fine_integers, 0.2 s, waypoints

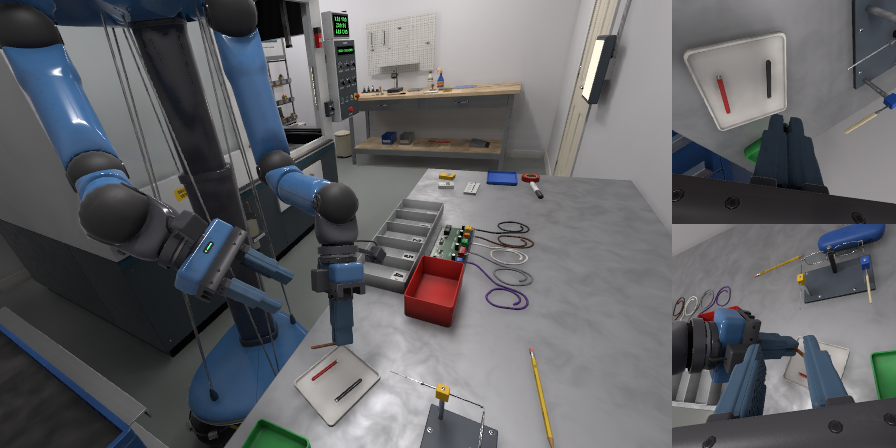R 607 236 239, 17 77 -61, 85 -44 -31, 36. L 597 320 108, 52 -14 -85, 84 29 46, 5. Camera 955 287 516, -87 11 -48, 18 98 -11
60729,23620,23874,-20833,-10680,-7352,3646,59688,31963,10769,15945,20628,2921,496

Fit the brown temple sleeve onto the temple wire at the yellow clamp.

60724,23676,23796,-20839,-10678,-7351,3646,59885,32008,12160,15922,19013,3508,0
